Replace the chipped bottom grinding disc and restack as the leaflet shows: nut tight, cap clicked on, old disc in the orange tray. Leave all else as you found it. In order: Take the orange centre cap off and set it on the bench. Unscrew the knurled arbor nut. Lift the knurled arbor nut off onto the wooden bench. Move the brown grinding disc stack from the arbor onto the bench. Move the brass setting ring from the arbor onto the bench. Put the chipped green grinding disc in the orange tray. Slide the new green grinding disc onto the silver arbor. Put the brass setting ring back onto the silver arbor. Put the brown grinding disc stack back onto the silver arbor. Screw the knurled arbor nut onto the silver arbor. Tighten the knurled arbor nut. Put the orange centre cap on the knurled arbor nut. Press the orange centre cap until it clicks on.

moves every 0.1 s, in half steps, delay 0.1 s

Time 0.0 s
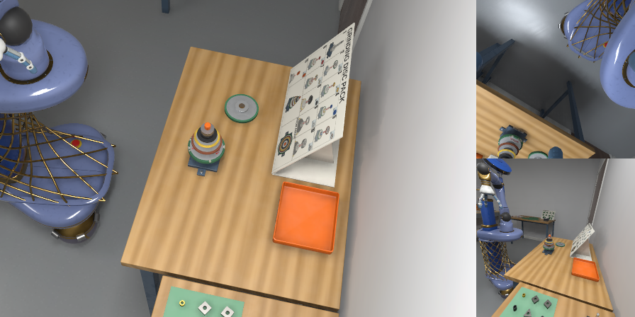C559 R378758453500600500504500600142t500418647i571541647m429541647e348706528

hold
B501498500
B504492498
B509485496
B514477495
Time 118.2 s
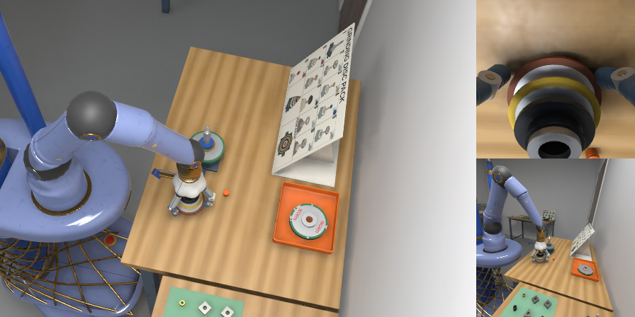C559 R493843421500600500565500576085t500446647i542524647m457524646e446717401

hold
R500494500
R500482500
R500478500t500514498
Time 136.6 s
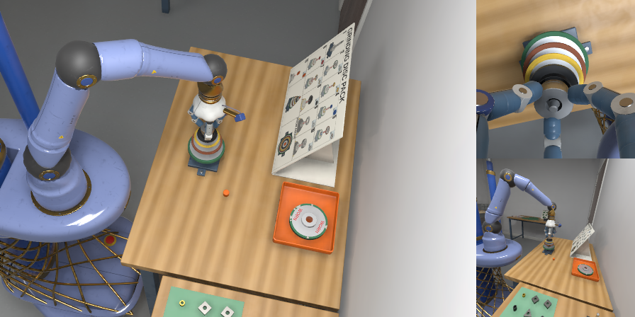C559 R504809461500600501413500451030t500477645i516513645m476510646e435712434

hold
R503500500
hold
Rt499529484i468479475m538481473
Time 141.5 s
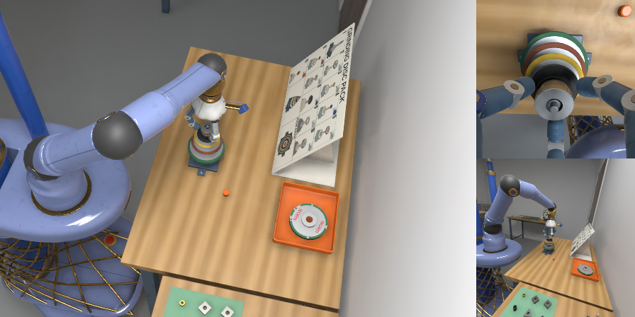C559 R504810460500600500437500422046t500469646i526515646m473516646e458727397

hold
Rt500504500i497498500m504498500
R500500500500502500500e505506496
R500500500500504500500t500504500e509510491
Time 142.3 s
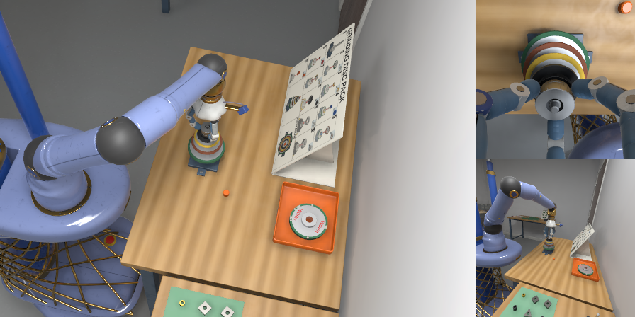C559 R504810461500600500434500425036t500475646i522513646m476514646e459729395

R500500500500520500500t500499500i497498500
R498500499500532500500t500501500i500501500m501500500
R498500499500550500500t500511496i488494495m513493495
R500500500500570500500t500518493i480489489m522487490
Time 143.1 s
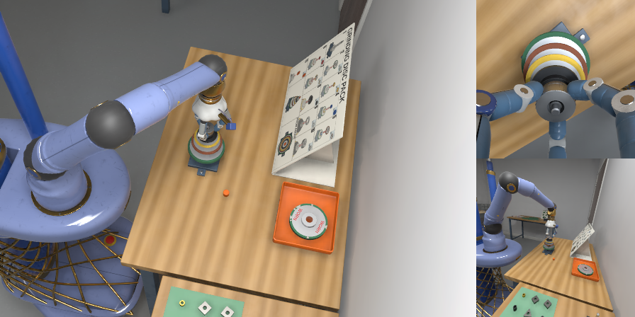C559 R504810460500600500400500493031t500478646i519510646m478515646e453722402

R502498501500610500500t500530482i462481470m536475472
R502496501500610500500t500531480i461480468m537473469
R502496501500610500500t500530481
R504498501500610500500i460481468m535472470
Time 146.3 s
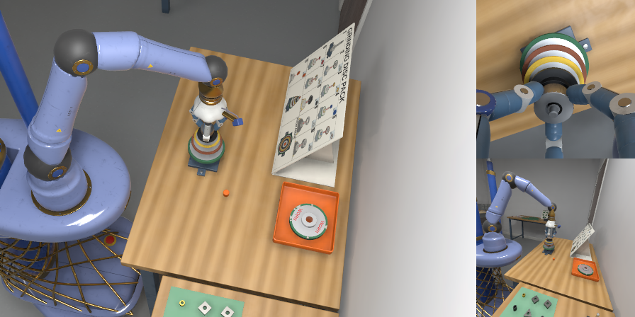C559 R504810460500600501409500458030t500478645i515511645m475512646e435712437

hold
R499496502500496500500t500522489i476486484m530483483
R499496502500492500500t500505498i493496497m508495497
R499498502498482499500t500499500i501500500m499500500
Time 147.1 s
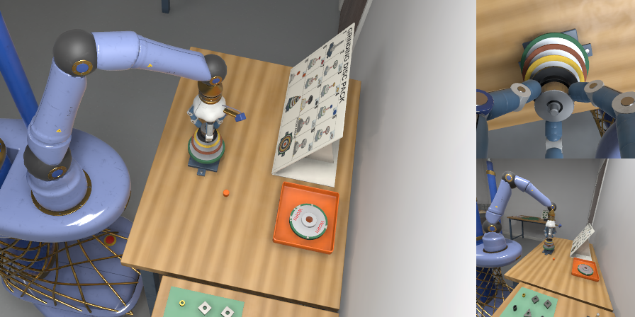C559 R504810461500600500421500438035t500475646i518513646m473513647e435712436

R498500499499398502500t500494500i508503500
R500500500499392502500t500494501m499502500
R501500498500390500500t500497501m501500500
R500500500502390501500t500499501i502500501m502500500
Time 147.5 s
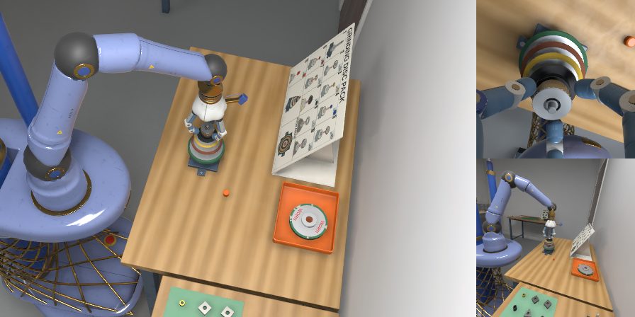C559 R504810461500600500492500400047t500469646i526516646m471516647e436712434

R500500500502390501500t500501500
R500500500500392500500
R500500500500392500500
R500498500500390500500
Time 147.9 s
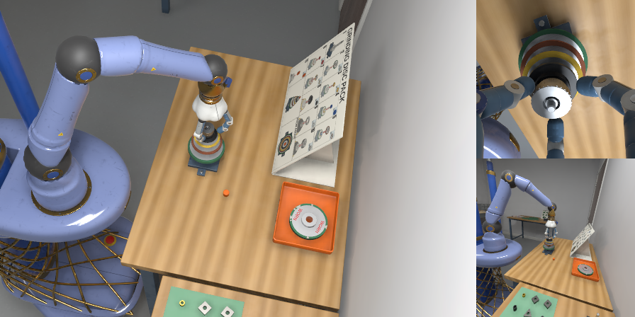C559 R504810461500600500559500419047t500469647i527516647m473516647e437712432

R501500498500390500500
R498500499502392501500
R498500499502392501500
R500500500500392500500
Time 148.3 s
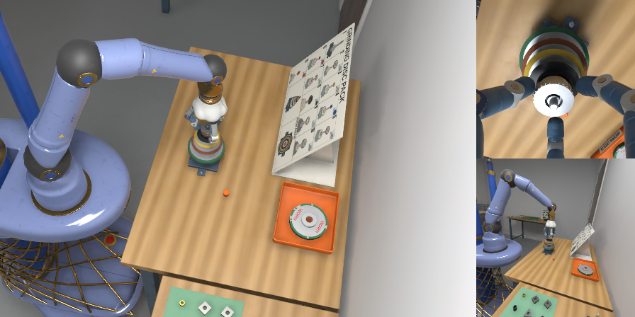C559 R504810460500600500600500498046t500469647i527515647m473516647e438712429

R500500500500392500500
R500498500499390502500
R500498500500390500500
R500500500500392500500
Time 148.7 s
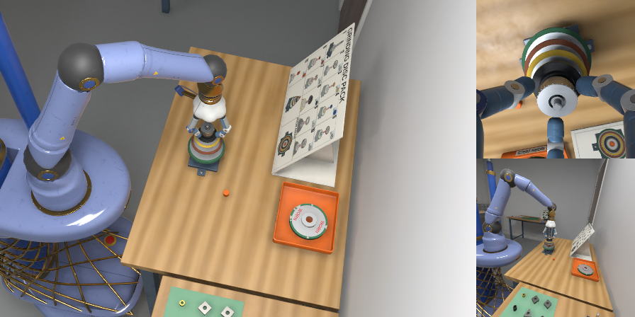C559 R504810460500600500570500571046t500469647i527515647m473516647e439712427

R500500500500392500500
R500500500500392500500
R500498500500392500500
R500498500500390500500
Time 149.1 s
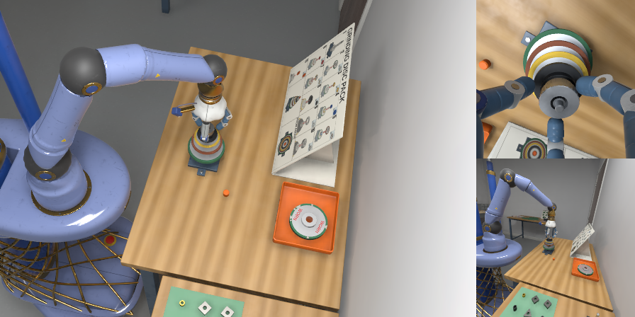C559 R504810460500600500508500600046t500469647i527515647m473516647e440713425

R500500500500392500500e505502494
R500500500500390500500
R500500500500390500500
R501500498500392500500
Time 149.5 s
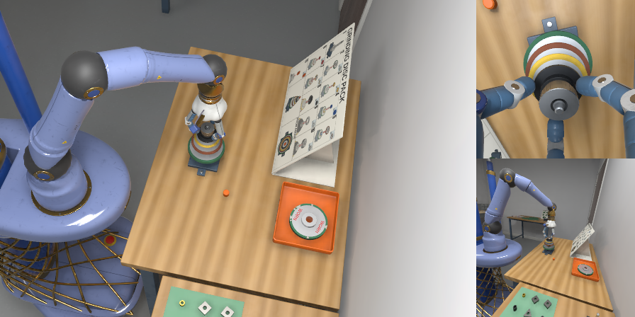C559 R504810461500600500433500574046t500469647i527515647m473516647e441713423

R500500500500392500500
R499500502500390500500
R500500500500394500500
R500500500500414500500
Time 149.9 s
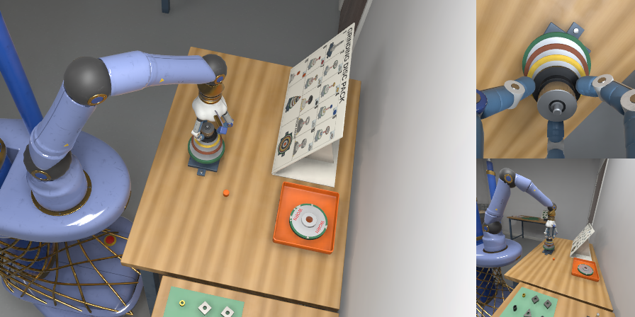C559 R504810461500600500400500502046t500469647i527515647m473516647e443714419

R500498500500434500500
R497500500500442500500e517510470
R497502500500444503500e542530432
R500502500500442503500e569556399
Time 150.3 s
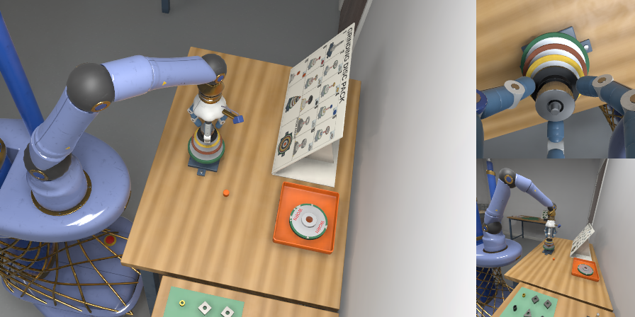C559 R504810461500600500414500449046t500469647i527515647m473516647e445715415

R503498500503448500500e573572397
R503496500501470498500e547552433
R500498500500490500500
hold
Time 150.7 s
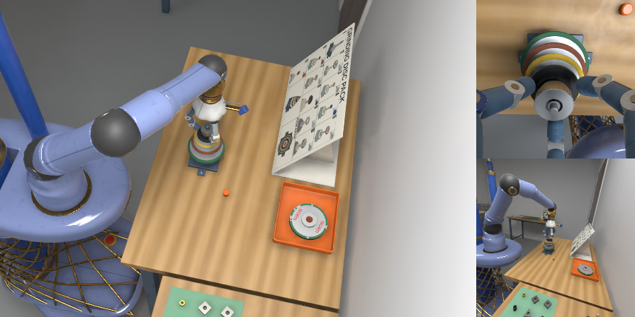C559 R505810460500600500437500423046t500469647i527515647m473516647e457727397

R499502502500500500500
hold
R500500500
Rt500503500i496498500m503498500
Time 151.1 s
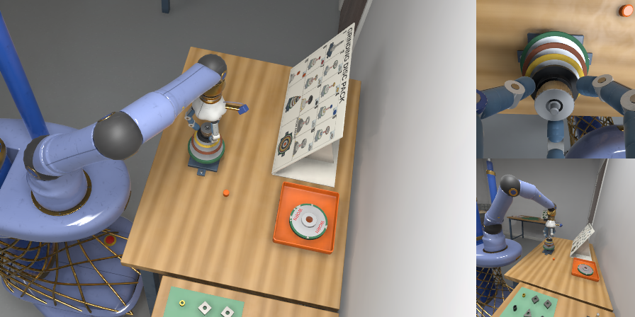C559 R504810460500600500437500422046t500469647i527515647m473516647e458727397

R500500500500502500500t500505500i495497500m504498500e504506495
R500500500500504500500t500505500i495497500m504498500e506510492
R500500500500506500500t500505500i495497500m504498500e507510490
R500498500500506500500t500505500i495497500m500499500e508508493
R500500500500506500500t500502500i495497500
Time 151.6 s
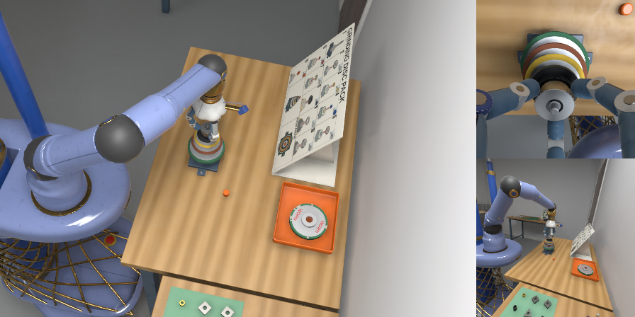C559 R504810460500600500435500424037t500474647i522512647m476514647e459729395

R500500500500508500500t500507497i490495496m510494496
R500500500500516500500t500519491i476486485m527485486
R500500500500528500500t500526486i469483478m533481479
R500498500500546500500t500524487
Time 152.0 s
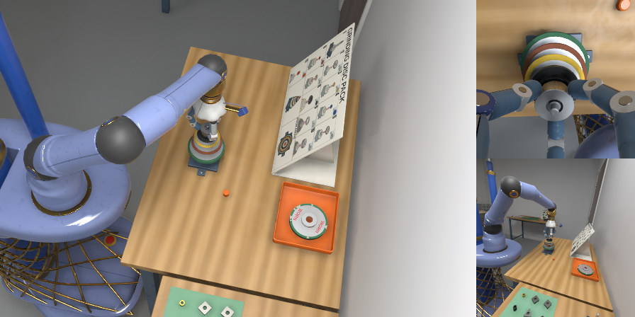C559 R504810460500600500430500429032t500477646i519510647m477514647e459729395

R500498500500564500500i469486479
R500498500500584500500t500523488m530480480
R500498500500602500500
R500498500500610500500t500525486i465485475m534478476e468466541
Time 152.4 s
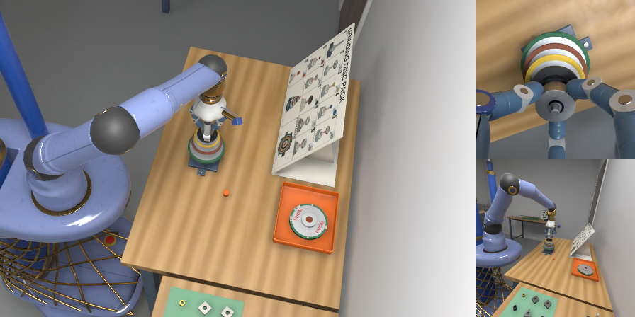C559 R504810460500600500405500467030t500478645i520509646m478514646e456725399

R500498500498608499500t500528484i462483471m537476472
R502498501498608499500t500531481i459481466m540474467
R502498501500610500500
R502498501501610498500i458482466
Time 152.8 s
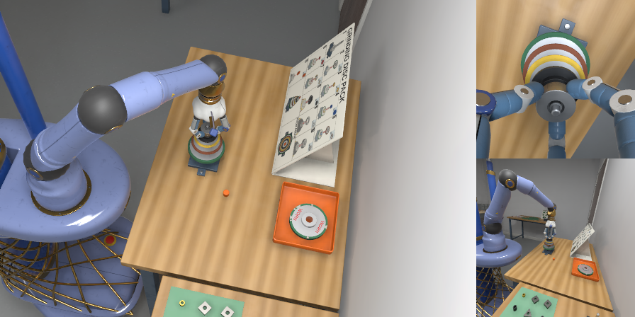C559 R504811460500600500411500546030t500479645i520509646m478514646e450718407

R504498501498610499500
R504498501498610499500
R506498502498610499500
R507498500500610500500
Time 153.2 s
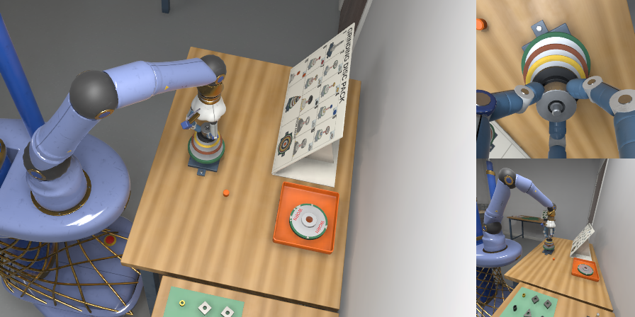C559 R503811460500600500473500596030t500479645i520509646m479515646e446715414

R508498499500610500500i457484466m538473468
R507498498498610499500
R507498498498608499500
R508498496498608499500i456486465m537472468
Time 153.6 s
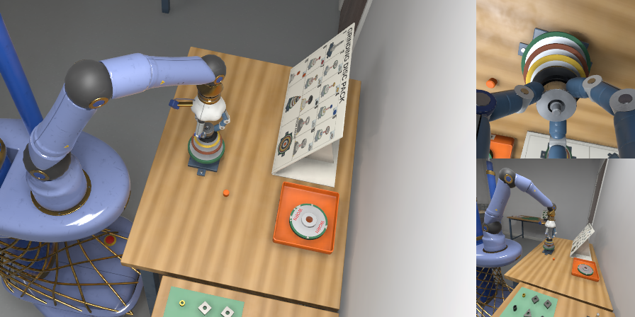C559 R503811461499600500551500586030t500479645i521508646m480515646e443714419

R508498496498610499500
R508498496498610499500
R508498493498610499500
R506498492498610499500e495498506
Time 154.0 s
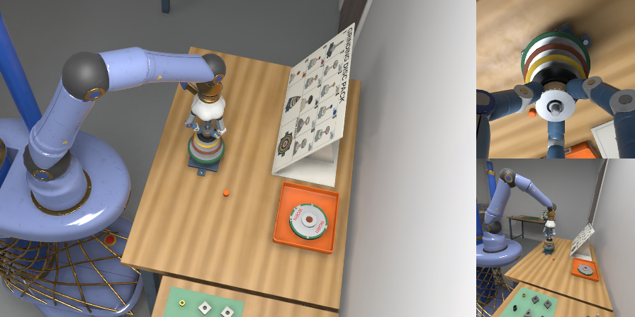C559 R504811462500600500599500513030t500478645i520509646m478513646e441713423

R506498492498612499500
R504498491500610500500
R503498490500610500500i457486467
R503498490498610499500
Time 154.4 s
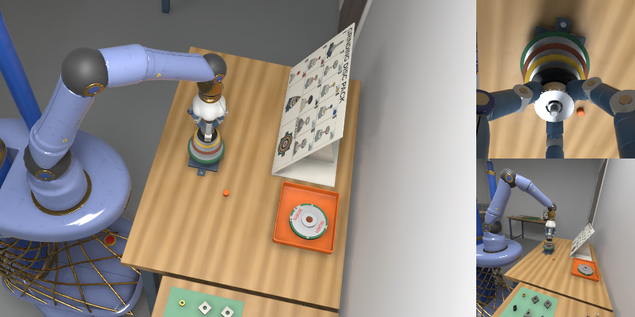C559 R504811462500600500583500444030t500478645i519509646m477512646e441713425

R501498491498610499500
R500498490498610499500m540477468
R499498492500610500500
R498498493500610500500
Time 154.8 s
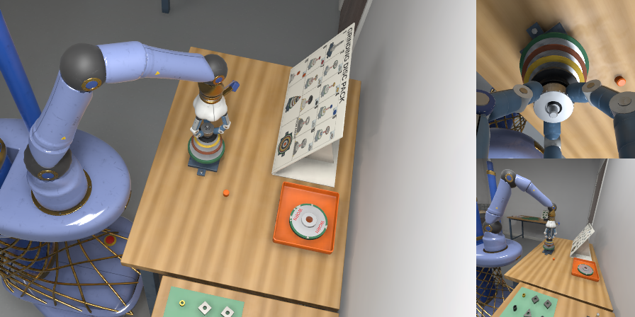C559 R505811461500600500516500401030t500478645i516511645m475510646e439712428

R495496494499608502500i461483468m544480467
R495496496497608500500
R495498496498602499500i463482468m545481467
R497496498498576499500
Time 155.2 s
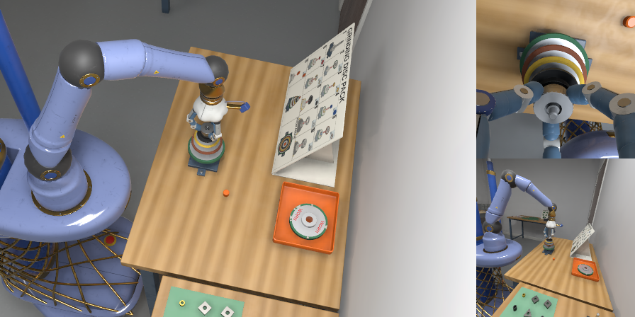C559 R505811460500600500432500427030t500479645i515512645m474510646e438712430

R496498499499552502500e491500523
R497498500499538502500e481502546
R497496500498522499500t500526486i467484475m541484473e482502541
Rt500524487i469485477m540485475
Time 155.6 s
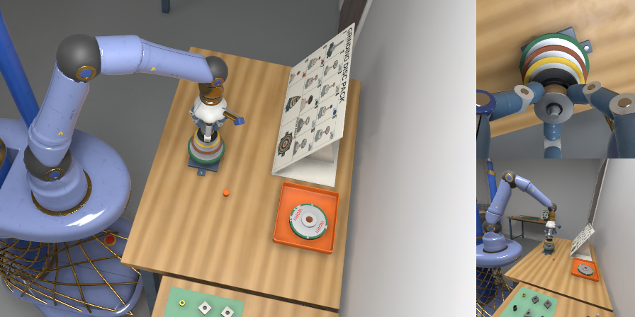C559 R505811460499600501411500455030t500479645i516512645m474511646e436712435

Rt499527485i465482472m542482471
Rt499529482i462480468m546480464
Rt500524487i467483476m539481474
R497496500500498500500t500510496i486493493m517493493
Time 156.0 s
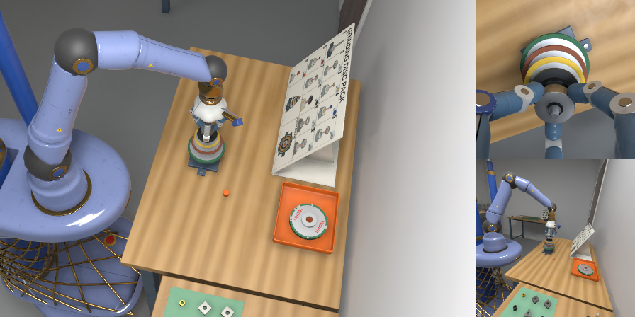C559 R504811460500600500409500458030t500479645i517511646m475512646e435713438

R498496499500494500500t500499500i500501500m500500501
R500498500500484500500t500499500i501501500m499501500
R499498502500472500500t500499500i501501500m499501500
R500500500500450500500t500499499i501501499m499501499
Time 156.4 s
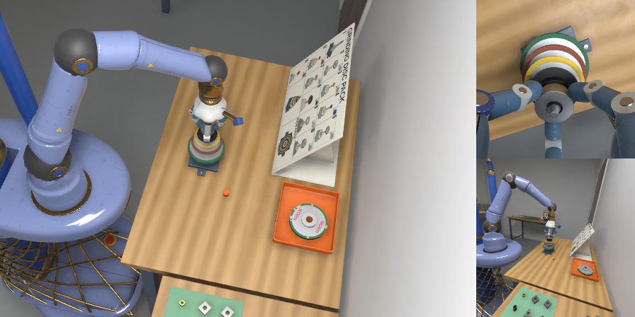C559 R504811460500600500411500454035t500476646i518513646m473512647e435712437

R498500499500430500500t500496500i504502500m497503500
R498500499500410500500t500494500i507503500
R498498499500398500500t500493501m499502500
R500498500500392500500t500497501m502501500
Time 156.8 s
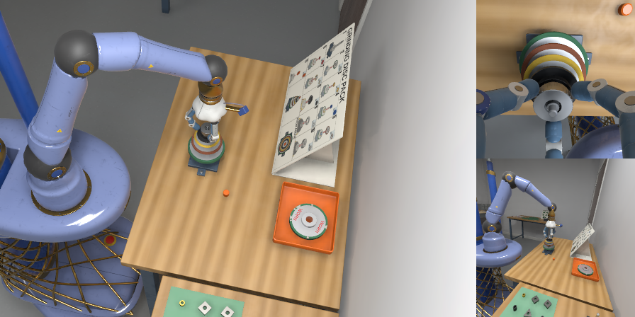C559 R504811461500600500444500417042t500472646i522515646m471515647e436712436

R500500500500390500500i502500501
R501500498500392500500i502500500
R500500500502392501500
R500500500502392501500m501500500
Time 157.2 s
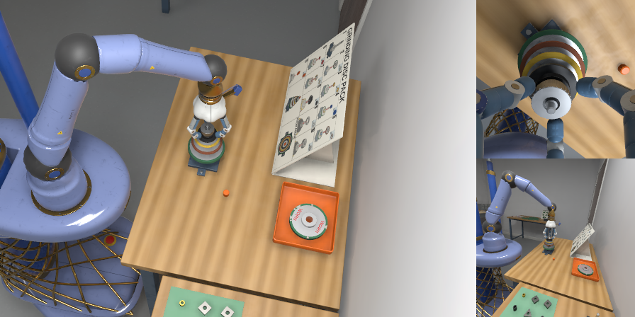C559 R504811460500600500521500402046t500469647i526516647m472516647e436712434

R500500500500390500500
R500500500500390500500
R500500500500390500500
R500500500500390500500
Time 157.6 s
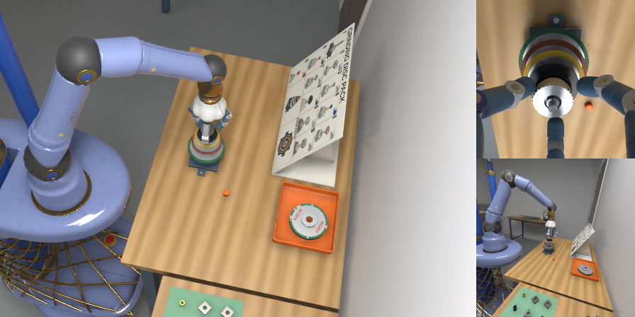C559 R504811461500600500585500448046t500469647i527516646m473516647e437712431

R500498500502390501500
R500498500500392503500
R500500500500392500500
R500500500500392500500
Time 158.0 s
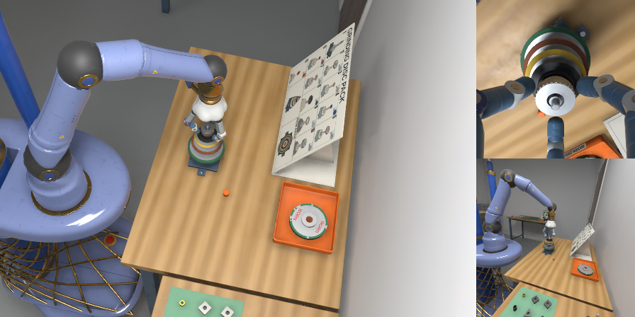C559 R504810460500600500594500535046t500469647i527516646m473516647e439712428

R498500499500390500500
R500500500500392500500
R500500500500392500500
R500498500500392500500
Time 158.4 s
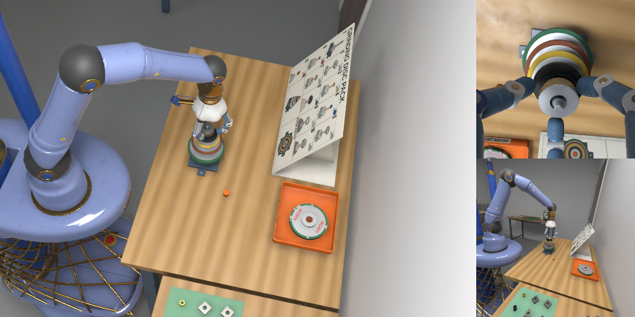C559 R504811461500600500548500588046t500469647i527516646m473516647e439712426

R500500500500390500500
R500500500500390500500
R500500500500390500500
R500500500500390500500
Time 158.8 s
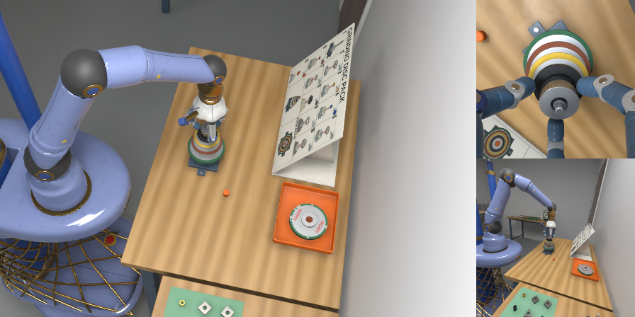C559 R504811460500600500470500595046t500469647i527516646m473516647e441713424

R500500500500392500500
R500498500500392500500
R500498500500392500500
R500500500500392500500
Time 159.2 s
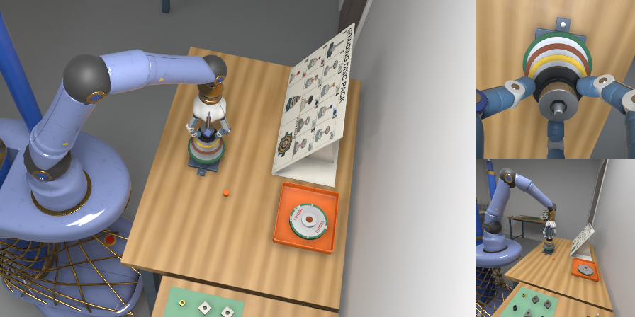C559 R504811461500600500410500543046t500469647i527516646m473516647e442713421

R500500500500394500500
R500500500500406500500
R498500499500422500500
R498502499499430502500e529518454
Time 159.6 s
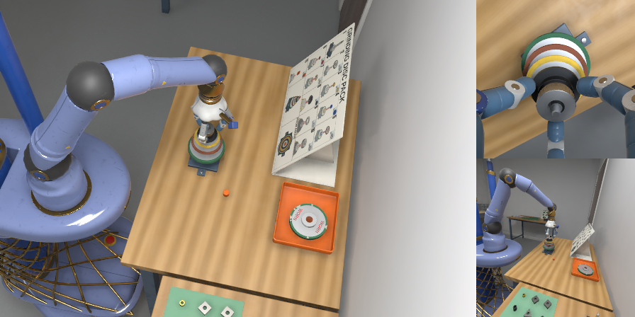C559 R504811461500600500405500468046t500469647i527516646m473516647e444714417

R497502500500434503500e558544411
R502500501502440501500e577572388
R503496500501458498500e560564415
R503498500501484498500
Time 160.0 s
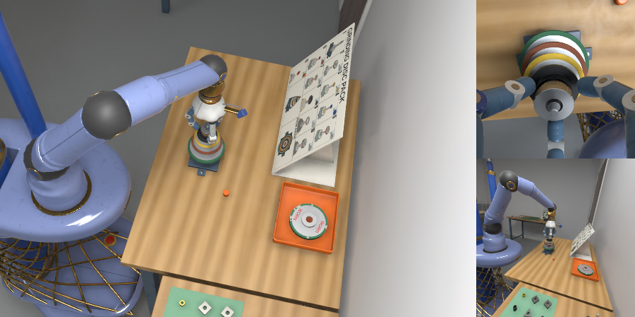C559 R504811461499600499431499427046t500469647i527516646m473516647e455723401

hold
hold
R500500500
hold
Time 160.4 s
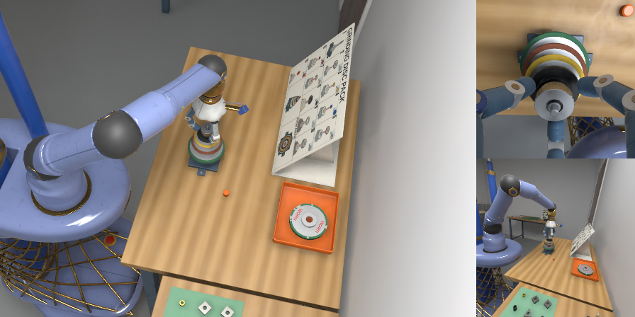C559 R504811460500600500437500422046t500469647i527516646m473516647e458727397

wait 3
Rt500504500i497498500m503498500e504506495
R499500502500502500500t500505500i496498500m504497500e507510490
R500500500500506500500t500505500i496498500m504497500e507510490
R499498502500506500500t500505500i496498500m504497500e506508492
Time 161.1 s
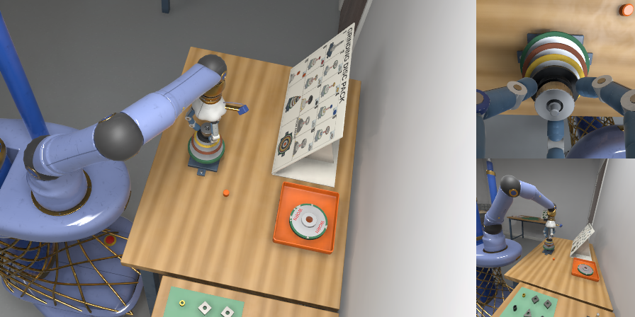C559 R504811461500600500436500423040t500473647i525515646m476514647e459728396

R500498500500506500500t500505500i496498500m501500500e504504495
R500500500500508500500t500501500i497498501
R500500500500516500500i496497500m500500499
R500500500500526500500t500503499i499499500m503498499
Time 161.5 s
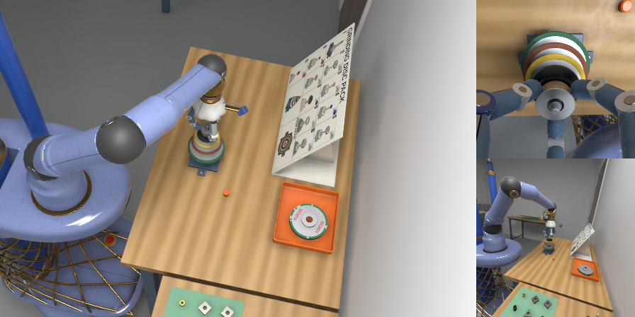C559 R504811461500600500431500427035t500476647i521513647m476514647e459728396

R500500500500542500500t500516493i483490491m518489491
R500500500500562500500t500527486i471484480m531481481
R498500499500584500500t500529484i467482476m533479477
R498498499500602500500t500527486i468483478m531480479
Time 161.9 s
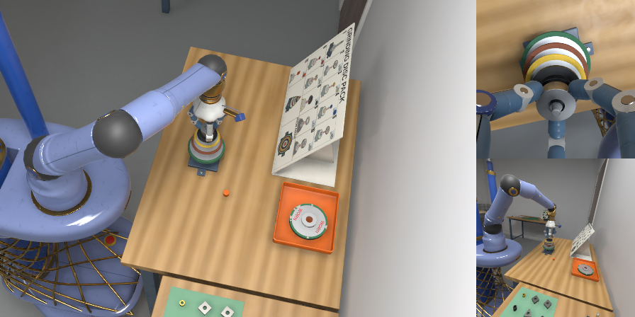C559 R504811461500600500409500458030t500478646i520511646m479514646e456724399

R498498499500608500500t500529483i465482474m534478475e468468541
R500498500500610500500t500532480i462480470m537476471
R500498500500612500500t500533479i461479468m538475469
R500498500500612500500
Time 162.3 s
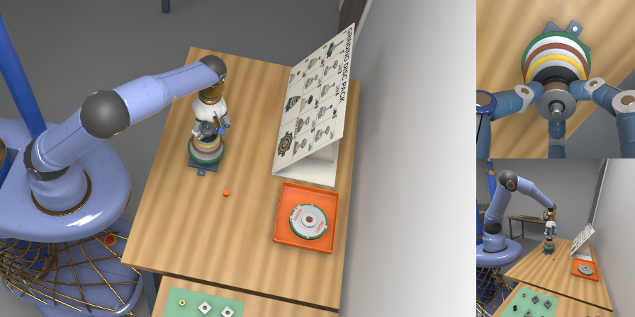C559 R504811461500600500403500526030t500479646i520511646m479514646e451720406

R500498500498612499500
R502498501498610499500
R502496501500610500500
R503496500500610500500
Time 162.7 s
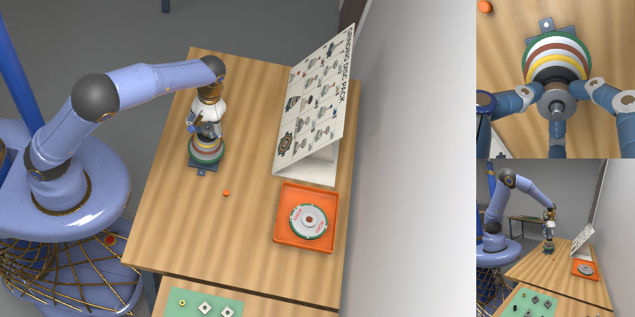C559 R504811461500600500463500593030t500479646i520511646m480514646e446715414

R503498500500612500500i460480467m537474469
R504498501500610500500
R506496499500612500500
R506496499498610499500
